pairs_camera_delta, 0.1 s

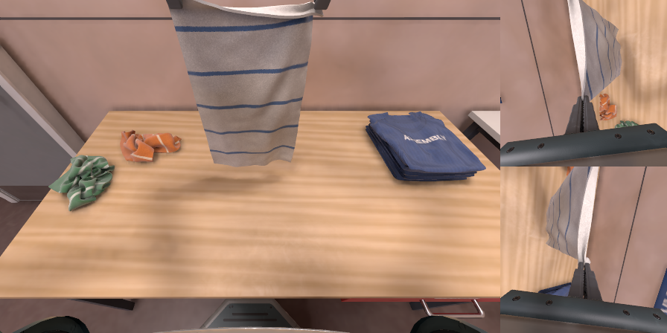R 131 -304 365, 0 8 100, 1 -100 8, 3. L -136 -303 363, 0 8 100, 0 100 -8, 3. Base. Head 0 50. Camera 1439, 0 -64 -77

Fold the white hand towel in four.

R: position x=+0 y=+0 z=+0 grip=+3 | L: position x=+0 y=+0 z=+0 rotation rx=+0.1 ry=+0.0 rz=+0.0 grip=-1
